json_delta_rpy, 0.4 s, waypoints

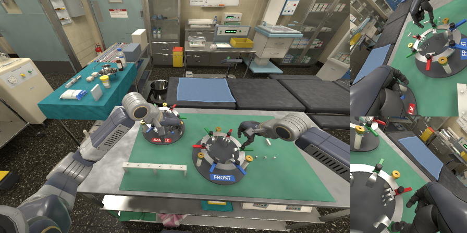R 510 -287 133, 0 0 -100, 98 20 0, 18, tips 15 24 124, 15 70 126, 7 43 72, -10 41 66, -21 39 59. L 478 40 178, 0 1 -100, -62 78 0, 47, tips 15 -4 125, 15 -89 126, 6 -44 74, -10 -40 66, -21 -39 60. Base. Camera 117 4 633, 73 4 -68, 6 -100 0

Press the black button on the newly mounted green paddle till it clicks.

{"right": {"position": {"x": -2.1, "y": 0.7, "z": -21.4}, "rotation": {"roll": -0.1, "pitch": 0.1, "yaw": 0.0}, "grip": 0.18, "thumb": {"thumb_x": 0.4, "thumb_y": 0.4, "thumb_z": 0.1}, "index": {"index_x": -0.1, "index_y": -0.3, "index_z": -0.1}, "middle": {"middle_x": -1.0, "middle_y": 0.1, "middle_z": 1.4}, "ring": {"ring_x": 0.0, "ring_y": -1.0, "ring_z": 0.5}, "little": {"little_x": -0.4, "little_y": 0.0, "little_z": 0.7}}, "left": {"position": {"x": -1.1, "y": 0.8, "z": 0.3}, "grip": 0.50, "thumb": {"thumb_x": 0.0, "thumb_y": 0.8, "thumb_z": 0.2}, "index": {"index_x": -0.3, "index_y": -0.1, "index_z": -0.1}, "middle": {"middle_x": 0.0, "middle_y": 0.0, "middle_z": 0.1}, "ring": {"ring_x": 0.0, "ring_y": 0.0, "ring_z": -0.3}, "little": {"little_x": 0.3, "little_y": -0.1, "little_z": -0.1}}}
